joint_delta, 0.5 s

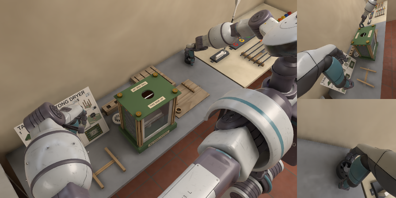R joints 82 44 -123 57 52 -29 84, 796 -541 -6, -1 -1 -100, 86 -50 0, 90, tips 21 2 154, 34 113 155, 9 113 155. L joints 55 104 -50 114 122 -54 -41, 457 520 439, 0 0 -100, -70 71 0, 77, tips 21 -9 154, 30 -106 155, 6 -107 154. Torso joints 565. Base. Camera -125 678 1241, 50 -43 -75, -66 -75 0

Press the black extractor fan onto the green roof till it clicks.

R501500500499502500498499t500501500i500499500m500499500 Lt500500500i500500500m500500500 B500500500
